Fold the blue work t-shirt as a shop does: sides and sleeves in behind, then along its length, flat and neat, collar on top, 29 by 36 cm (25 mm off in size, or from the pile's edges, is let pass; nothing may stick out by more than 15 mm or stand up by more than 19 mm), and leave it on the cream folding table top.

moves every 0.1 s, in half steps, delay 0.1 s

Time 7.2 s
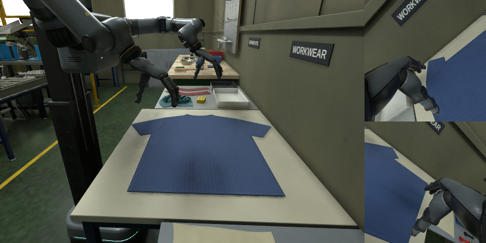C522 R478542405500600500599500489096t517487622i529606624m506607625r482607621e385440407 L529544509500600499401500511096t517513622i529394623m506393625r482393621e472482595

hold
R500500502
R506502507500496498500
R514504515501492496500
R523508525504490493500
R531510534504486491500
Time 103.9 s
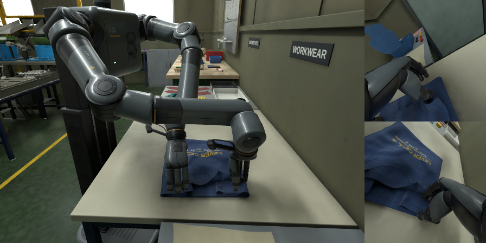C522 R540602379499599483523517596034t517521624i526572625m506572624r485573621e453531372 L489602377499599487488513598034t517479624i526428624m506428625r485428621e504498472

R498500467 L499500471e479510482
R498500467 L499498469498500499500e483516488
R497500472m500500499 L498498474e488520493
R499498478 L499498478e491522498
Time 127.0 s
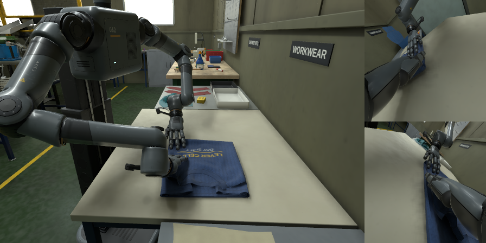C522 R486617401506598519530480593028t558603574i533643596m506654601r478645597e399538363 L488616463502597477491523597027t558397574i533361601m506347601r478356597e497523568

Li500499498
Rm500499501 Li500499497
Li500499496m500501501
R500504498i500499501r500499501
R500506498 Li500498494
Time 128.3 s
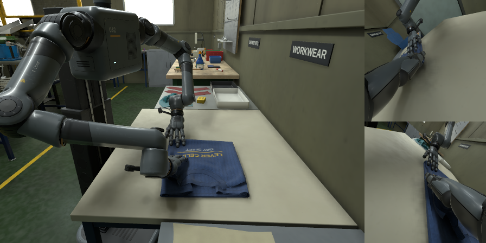C522 R486618401506598519530480593029t558603574i533643596m506654600r478645596e399538363 L489617470501597475495525597029t558397574i534356594m506347601r478355597e498518571

Ri500500499 L500504518500502500500m500501502
Ri500499500 L500506518500504500500i500502503
Ri500498502m500497504 L500506518500504500500m500502503r500501500
L502506518
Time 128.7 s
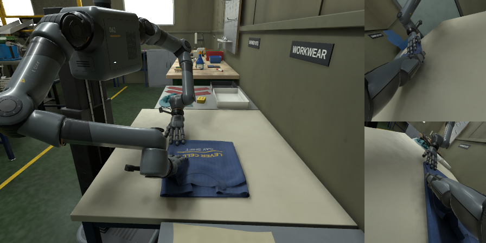C522 R486617401506598519530480593029t558603574i533643595m506654601r478644597e399538363 L489617474501597474497526597029t558397574i533356596m506346600r478355597e498515572

Rm500496504 L500506516500502500500
Rm500497503 L499508515498502500500i500502501m500503504r500501501
Rm500496503 L499510515498500500500
L497510515i500501500m500503503
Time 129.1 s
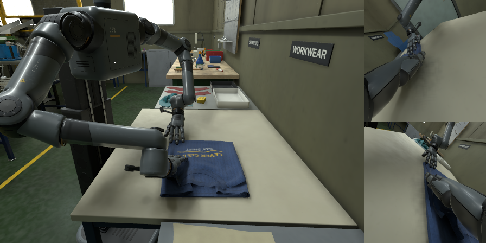C522 R486617401507598519530480593028t558603574i533642596m506653601r478644597e399538363 L489618477500596472498528596029t558397574i533357597m506346600r478355596e498514572

L497510515500500500500i500502501m500504504r500502502
L499512515500500500500i500502500m500504503
Ri500499502m500497504 Lr500502503
Li500500497m500503502
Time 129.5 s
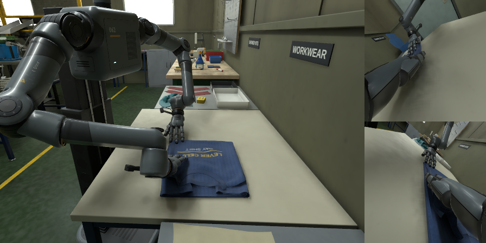C522 R486617401506598519530480593028t558603574i533642596m506653601r478644597e399538363 L488619479500595469498531595028t558397574i533358598m506347601r478356596e496514574

Rr500499502
hold
Lm500504504
Rm500496504 Li500500501m500505505r500503504
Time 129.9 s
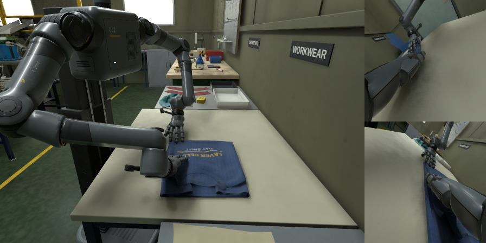C522 R486617401506598519530480593028t558603574i533643597m506653601r478645597e399538363 L489619480500595469498531595029t558397574i533357594m506346599r478355596e496514574

hold
Rr500499501 Li500501502m500505506r501504504
Li500502504
Ri500499501m500497504 Li500503504m500505506
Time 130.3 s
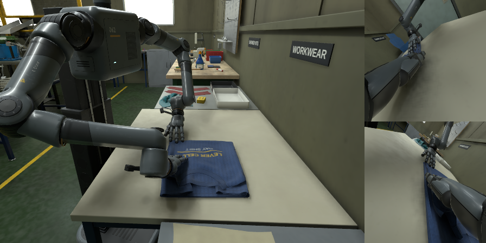C522 R486617401507598519530479593028t558603574i533643597m506653601r478644597e399538363 L489619480501595469498531595029t558397574i533357594m506347600r478355596e496514574

Lm500505506r500504504
Rr500498501 Li500502503
hold
hold
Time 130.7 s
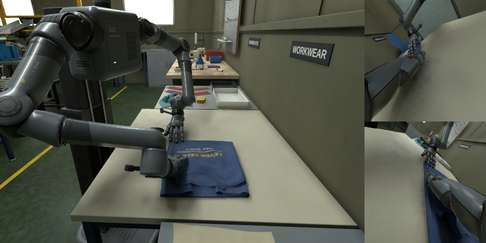C522 R486617401507598519530479593028t558603574i533643597m506653602r478644597e399538363 L489619480501595469498531595028t558397574i533357597m506347601r478356597e496514574

Lm500505506
Rr500499501
Lr500503504
hold
Ri500498501 Li500502501
Lr500502503
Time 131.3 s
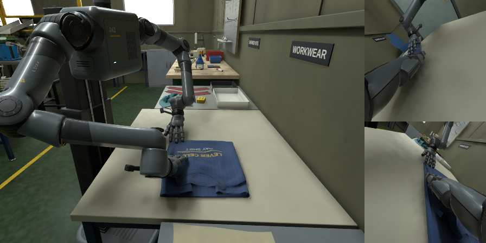C522 R486617401507598519530479593028t558603574i533643597m506653602r478644597e399538363 L489619480501595469498531595028t558397574i533358597m506347601r478356598e496514574

Li500501501
Li500501501m500505505
hold
Rr500499502 Lr500502502
Li500501501r500502501
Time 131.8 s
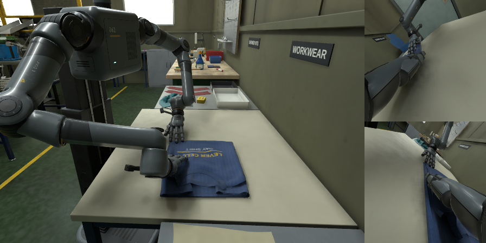C522 R486617401507598519530479593028t558603574i533642596m506653602r478644597e399538363 L489619480501595469498531595028t558397574i533358597m506347601r478356598e496514574

Rr500499502 Lr500502501
Lr500503502
Ri500499502 L499508502r500502501
Lr500502500
Ri500500501 Li500500501
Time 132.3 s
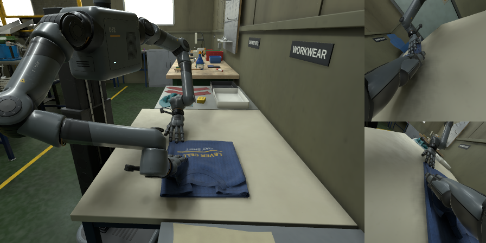C522 R486617401507598519530479593028t558603574i533642596m506653602r478644597e399538363 L489619480501595469498531595028t558397574i533358596m506347602r478358600e496514575

Lr500500497
Lr500499497
hold
L500506502
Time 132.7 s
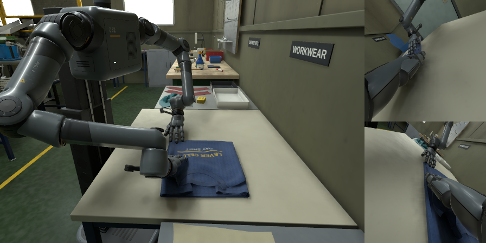C522 R486617401507598519530479593028t558603574i533643596m506653601r478644597e399538363 L488619480501595469498531595029t558397574i533357596m506347601r478356595e496514574

Rm500496503
Lr500500501
Ri500499501
Lr500501502
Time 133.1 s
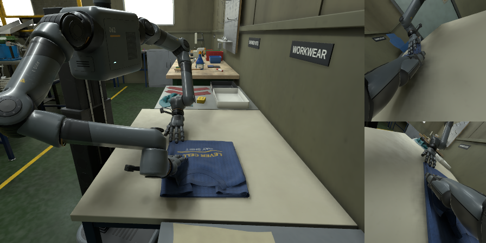C522 R486617401507598519530479593028t558603574i533643596m506652601r478644597e399538363 L488619480500595469498531595029t558397574i533357596m506347601r478355594e496514574

Rm500497504 Lr500502504
Rr500499501 Li500502501m500506507r501503505
hold
hold
Rm500497504
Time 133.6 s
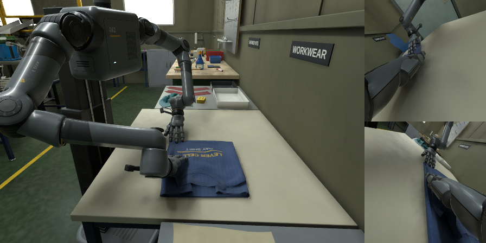C522 R486617401507598519530479593028t558603574i533643596m506653601r478644597e399538363 L488619480501595469498531595028t558397574i533357596m506347601r478356597e496514574

Lm500506506
hold
Li500501502m500506506
Rr500500501
hold
Rm500497503 Lr500501501
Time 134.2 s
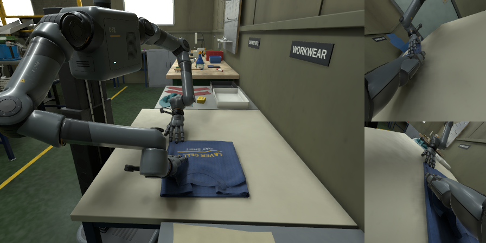C522 R486617401507598519530479593028t558603574i533643596m506653602r478645597e399538363 L489619480501595469498531595028t558397574i533357596m506347601r478356598e496514574

Rr500499500
hold
R500500500497500503500r500499500
R498494499498502507500
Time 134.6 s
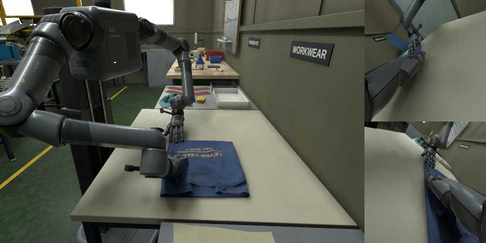C522 R486617401507598519530479593028t558603574i533643596m506653601r478644596e399538363 L489619480501595469498531595028t558397574i533357596m506347601r478356597e496514574

R496494493499502506500
R496496482
R494500477
R494502475m500499501
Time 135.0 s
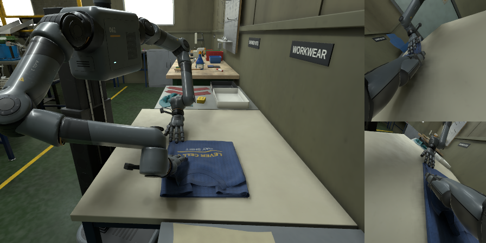C522 R485616399504598519532480593027t558603574i533642597m506652603r478644597e399537362 L489619480501595469498531595028t558397574i533357596m506347601r478356597e496514574

R496502474500500502500i500500499
R496502476 Lm500506507
R494502477m500499501r500501500
R494502477
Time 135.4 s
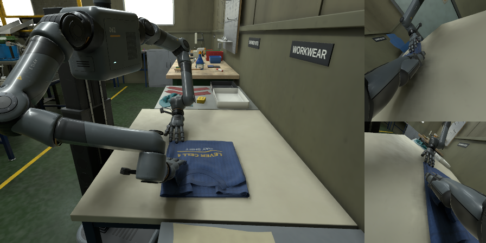C522 R484616394503598520532480593027t558603574i533642596m506652603r478644597e399536362 L489619480501595469498531595028t558397574i533357596m506347601r478356597e496514574

R496500476500500500500i500500501m500500501
R496500476r500499501
R494502477m500499500
R494502477m500501499 Lm500507506
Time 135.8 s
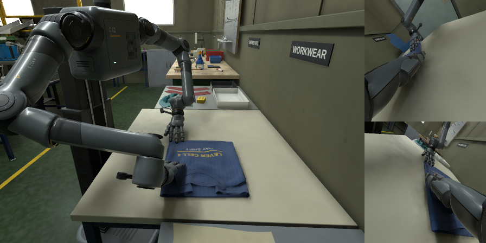C522 R483616389503598520531480593028t558603574i533643596m506653602r478645597e398535361 L489619480501595469498531595028t558397574i533357596m506347602r478356597e496514574

R494502477500500500500m500501498
R494502475m500501498
R494502475m500502497
R496500476500500500500i500499501m500501497
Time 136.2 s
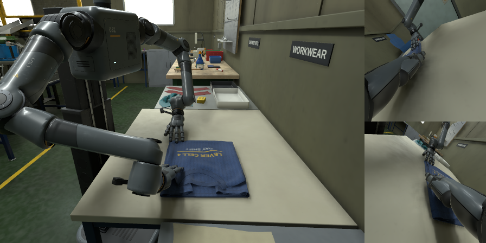C522 R482616384504598520532480593028t558603574i533643596m506652603r478644597e398535361 L489619480501595469498531595028t558397574i533357596m506348601r478356597e496514574

R498500482m500501497
Rm500501496 Lm500506507
R500502500
Rm500503494
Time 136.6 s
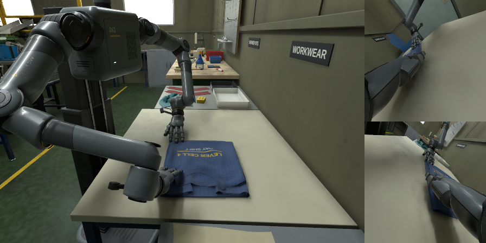C522 R481616380504598521531479593028t558603574i533642597m506653602r478644597e398534360 L489619480501595469498531595028t558397574i533357596m506347601r478356597e496514574

Rm500501498
Rm500498504
Rm500498504
R502500500m500498503
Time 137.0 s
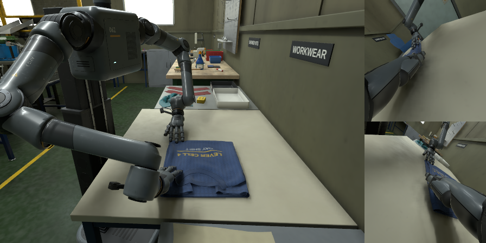C522 R481617380504598521532479593028t558603574i533642597m506654599r478644597e398534360 L489619480501595469498531595028t558397574i533357596m506347601r478356597e496514574

Rm500500501
hold
R502502500
Lm500506506
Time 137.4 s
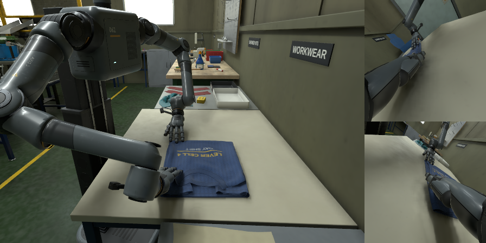C522 R481616380504598521532479593028t558603574i533642597m506654601r478644597e398534360 L489619480501595469498531595028t558397574i533357596m506347601r478356597e496514574

hold
R500500490m500500499
R497502480502500500500i500500499
R496502476m500499500
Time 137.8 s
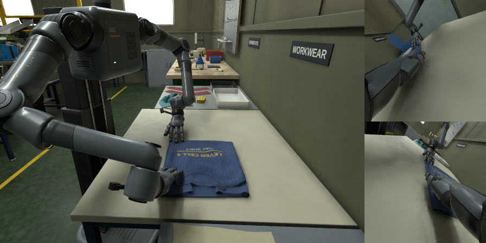C522 R481617379504598521531479593028t558603574i533642597m506654601r478644597e398534360 L489619480501595469498531595028t558397574i533357596m506347601r478356597e496514574

R495502479
R495502479500500500500
R493502481502500500500i500500501m500500501 Lr500501501
R492502483
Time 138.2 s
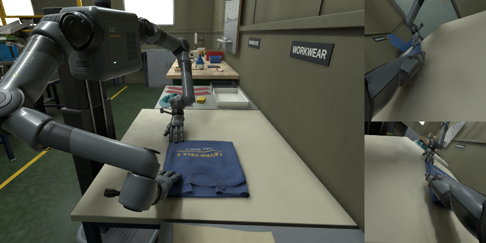C522 R480617374504598522531478592028t558603574i533643596m506653601r478644597e399534360 L489619480501595469498531595028t558397574i533357596m506347601r478356597e496514574

R490504484e499494494
R486504485502500500500e497492495 Lm500505507
R485502487m500499501
R483502490
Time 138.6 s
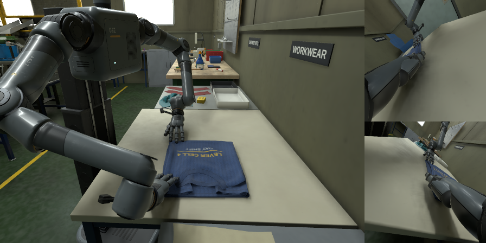C522 R477618371505597523531476592028t558603574i533643597m506654601r478644597e399533360 L489619480501595469498531595028t558397574i533357596m506347601r478356597e496514575

R482502492m500498501 Lm500505505
R484502494 Lm500504504
R486500493m500498502
R490496492498500500500 Lm500506506
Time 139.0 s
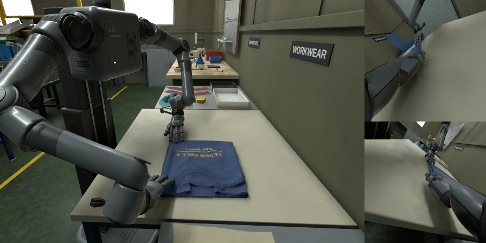C522 R474618369505597524531476592028t558603574i533643597m506653600r478644597e396532360 L489619480501595469498531595028t558397574i533357596m506347601r478356597e496514575

R492492492496500501500 Li499502501
R492486492497500503500
R493478489497500503500
R496470491494500501500m500500501
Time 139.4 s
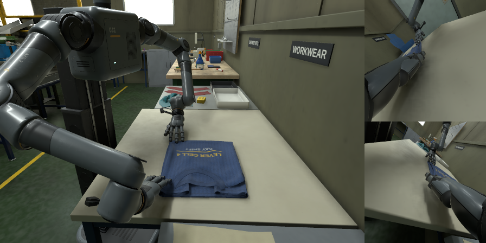C522 R471616367504598522532478592027t558603574i533643597m506652602r478644597e394530359 L489619480501595469498531595028t558397574i533358596m506347601r478356597e496514574

R496464491494500501500m500501499 Li499502502
R496460491496500501500
R498462492496500501500 Li499502503
R499478496
